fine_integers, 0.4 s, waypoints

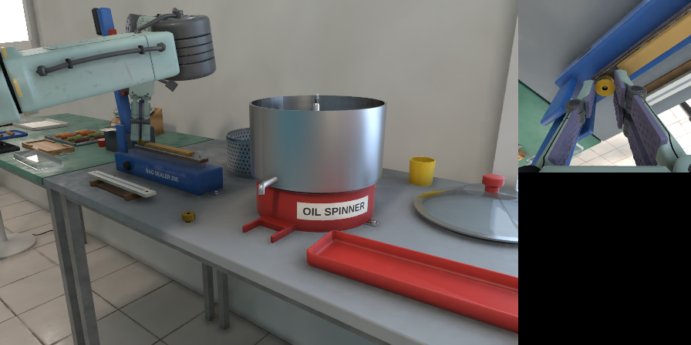R 700 268 864, -9 7 -99, -63 -78 0, 23. Base. Camera 146 -601 1048, 73 63 -29, 65 -76 -2
69966,26802,86396,-29213,10360,1735,2272,0,0,0

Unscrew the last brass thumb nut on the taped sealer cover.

70095,26650,86396,-22375,20891,1322,3703,36,-34,1
